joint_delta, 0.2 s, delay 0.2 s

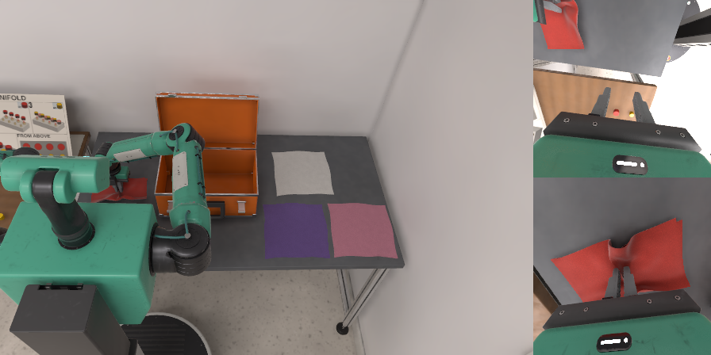R joints 90 -5 -121 74 -81 60 -103, 570 114 14, 1 0 -100, -1 -100 0, 7. L joints 116 64 -121 141 91 -77 -17, 366 263 190, -1 -1 -100, -100 1 1, 42. Torso joints 710. Base. Camera -436 -363 1329, 64 -8 -77, -3 -100 8

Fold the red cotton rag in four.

R500501499502500500501499 L500500500500501500500500 B500500500
